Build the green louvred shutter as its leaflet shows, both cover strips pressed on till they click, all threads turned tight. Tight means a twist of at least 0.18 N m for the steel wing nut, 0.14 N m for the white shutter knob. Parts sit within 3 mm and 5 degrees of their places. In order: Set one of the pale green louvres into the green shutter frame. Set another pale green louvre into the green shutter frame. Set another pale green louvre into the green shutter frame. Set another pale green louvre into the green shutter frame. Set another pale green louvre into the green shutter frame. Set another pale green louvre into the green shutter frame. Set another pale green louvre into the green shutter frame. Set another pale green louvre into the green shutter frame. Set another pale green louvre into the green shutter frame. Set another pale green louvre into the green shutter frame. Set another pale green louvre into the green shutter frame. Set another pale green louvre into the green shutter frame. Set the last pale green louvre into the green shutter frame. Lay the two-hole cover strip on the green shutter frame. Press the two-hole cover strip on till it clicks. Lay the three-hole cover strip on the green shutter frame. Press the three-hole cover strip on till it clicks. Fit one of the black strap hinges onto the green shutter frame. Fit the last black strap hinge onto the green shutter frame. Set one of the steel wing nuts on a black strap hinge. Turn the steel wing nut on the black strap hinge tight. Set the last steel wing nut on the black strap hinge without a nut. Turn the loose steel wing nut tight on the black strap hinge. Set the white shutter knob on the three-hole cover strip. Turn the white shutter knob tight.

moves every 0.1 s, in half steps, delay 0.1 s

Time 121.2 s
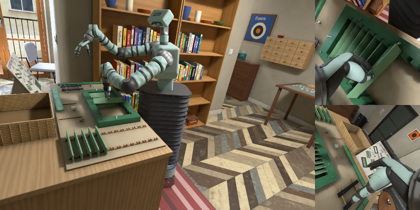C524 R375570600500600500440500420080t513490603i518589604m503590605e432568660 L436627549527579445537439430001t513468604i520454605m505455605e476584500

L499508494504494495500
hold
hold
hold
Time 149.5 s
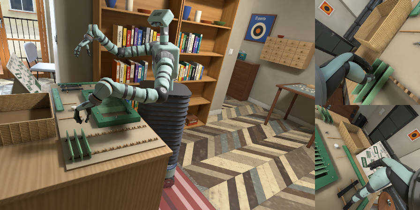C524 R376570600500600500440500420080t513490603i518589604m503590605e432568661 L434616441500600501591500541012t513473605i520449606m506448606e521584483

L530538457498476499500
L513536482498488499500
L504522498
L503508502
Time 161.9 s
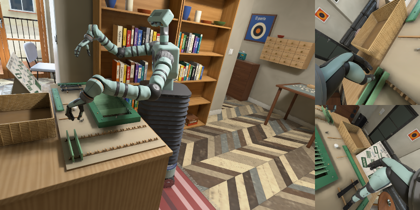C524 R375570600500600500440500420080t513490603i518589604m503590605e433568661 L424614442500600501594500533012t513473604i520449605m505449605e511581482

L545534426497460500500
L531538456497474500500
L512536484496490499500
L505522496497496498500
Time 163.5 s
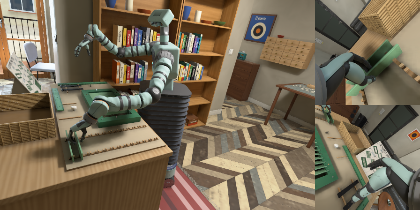C524 R375570600500600500440500420080t513490603i518589604m503590605e432568661 L431633430499600500586501552019t513476604i520445605m505445605e510587485

hold
hold
Lt500496500i500504500m500504500
Lt500495500m500505500
Li500504500
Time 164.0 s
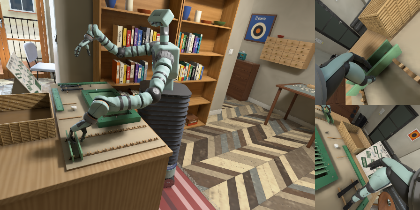C524 R375570600500600500440500420080t513490603i518589604m503590605e433568661 L431633431499600500586501552015t513475604i520447605m505446605e511587485

Lt500496500i500505500m500505500
Lt500496500m500505500
Lt500496500i500505500m500505500
L502500501t500496500i500505500m500505500
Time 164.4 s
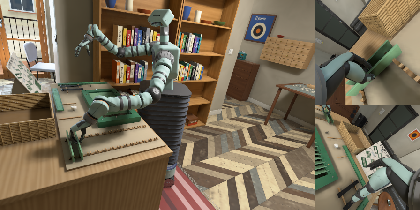C524 R375570600500600500440500420080t513490603i518589604m503590605e433568661 L431633431499600500586501552005t513470604i520452605m505452605e511587485

Lt500501500i500505500m500500499
Lt500496499i499502499m500502499
Lt501490497i499503498m499504498
Lt501485494i498505497m499506497
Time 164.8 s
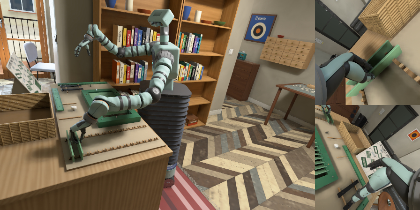C524 R375570600500600500440500420080t513490603i518589604m503590605e433568661 L430633430499600500586501552003t513470605i520454606m506454605e510587485

hold
L503490502t501486495i499507498m500507497
L503468502t502487496
L498446509500504500500
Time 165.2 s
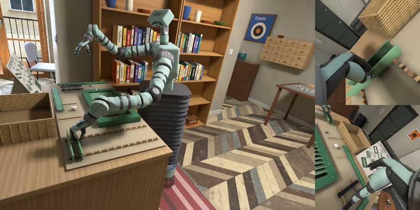C524 R375570600500600500440500420080t513490603i518589604m503590605e433568661 L431631430499600500586501552001t513468604i520454605m505454605e511586484

L489430522500512500500t501487495
L476430545501524498500
L461446576501538498500
L455462596500548497500
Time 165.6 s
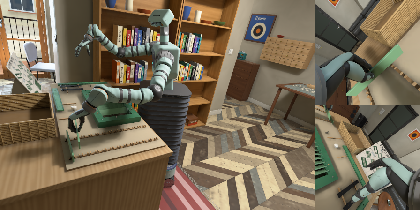C524 R376570600500600500440500420080t513490603i518589604m503590605e433568661 L426617438500600500592500539001t513468604i521454606m506454605e511581482

L467472605498552493500
L487484608495552486500
L511496608494550481500
L530504607492548477500e505496496
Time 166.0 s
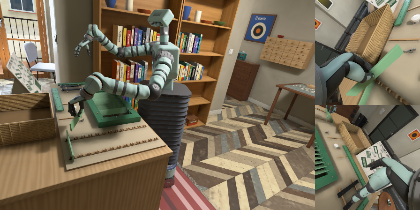C524 R375570600500600500440500420080t513490603i518589604m503590605e432568661 L421612460507600495600493502001t513468604i521454606m506454605e511580482

L540510607490546473500
L543512607489546472500
L544514608489546472500
L546516609489544472500
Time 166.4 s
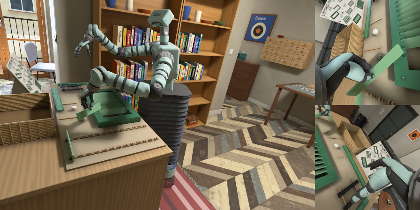C524 R376570600500600500440500420080t513490603i518589604m503590605e432568660 L430614483522595480591472470001t513468604i521454606m506454605e512578481

L547514608489544472500e476488499
L545514606489546472500e465492504
L546514609489546472500e454492508
L545514606490544473500e446494512
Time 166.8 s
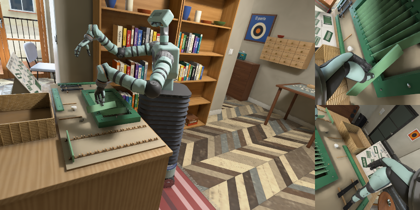C524 R375570600500600500440500420080t513490603i518589604m503590605e432568660 L440617506532587461568451446001t513468604i521454606m506454605e506576481

L543518600490540473500e438498516
L536522582492534477500e443506520
L523530550495522486500e467516518
L510530523
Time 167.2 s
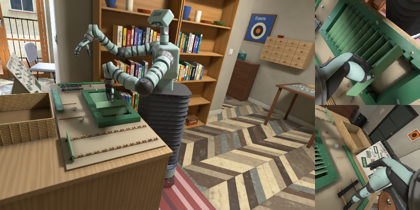C524 R375570600500600500440500420080t513490603i518589604m503590605e432568660 L449621525533577445541436435001t513468604i521454606m506454605e496579485

L504518508501502498500
hold
hold
hold
